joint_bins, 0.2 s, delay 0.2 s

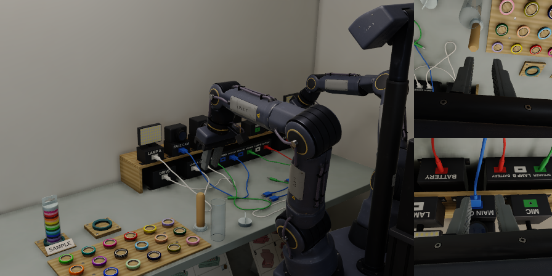R joints 26 32 24 68 -28 46 -10, 661 -369 964, 58 5 -81, -10 99 -1, 32. L joints -1 -18 4 108 -20 74 4, 337 289 1047, 31 -1 -95, 1 100 0, 25. Torso joints 398. Base. Camera -702 1105 1593, 74 -58 -34, -61 -79 0

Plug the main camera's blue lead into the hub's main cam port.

153 127 152 149 145 132 73 74 128 128 128 128 128 128 128 58 128 128 128 128
